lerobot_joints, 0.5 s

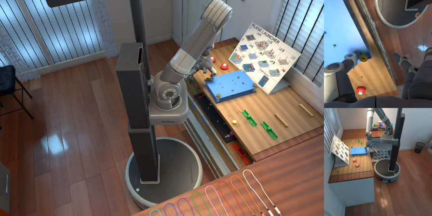R joints -11 31 50 131 -51 41 -95, 280 326 881, -2 0 -100, -100 8 2, 92, tips 0 -63 175, 30 124 157, 0 52 178, -30 125 157. Torso joints 757. Base. Camera 86 -848 1955, -5 65 -76, 100 1 -5
{"j1.pos": -10.9, "j2.pos": 31.2, "j3.pos": 49.7, "j4.pos": 130.8, "j5.pos": -51.3, "j6.pos": 41.4, "j7.pos": -95.0, "grip.pos": 60, "thumb_x.pos": 0.0, "thumb_y.pos": -63.0, "thumb_z.pos": 175.2, "index_x.pos": 30.3, "index_y.pos": 124.3, "index_z.pos": 157.1, "middle_x.pos": 0.0, "middle_y.pos": 52.2, "middle_z.pos": 177.9, "ring_x.pos": -30.3, "ring_y.pos": 125.0, "ring_z.pos": 156.6, "t1.pos": 756.6, "forward.pos": 0.0, "left.pos": 0.0, "turn_left.pos": 0.0}

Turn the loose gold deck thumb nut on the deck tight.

{"j1.pos": -13.3, "j2.pos": 29.7, "j3.pos": 50.5, "j4.pos": 133.5, "j5.pos": -50.8, "j6.pos": 39.8, "j7.pos": -90.6, "grip.pos": 54, "thumb_x.pos": 0.0, "thumb_y.pos": -52.7, "thumb_z.pos": 175.8, "index_x.pos": 30.3, "index_y.pos": 123.9, "index_z.pos": 157.2, "middle_x.pos": 0.0, "middle_y.pos": 52.4, "middle_z.pos": 177.8, "ring_x.pos": -30.3, "ring_y.pos": 125.2, "ring_z.pos": 156.7, "t1.pos": 756.6, "forward.pos": 0.0, "left.pos": 0.0, "turn_left.pos": 0.0}
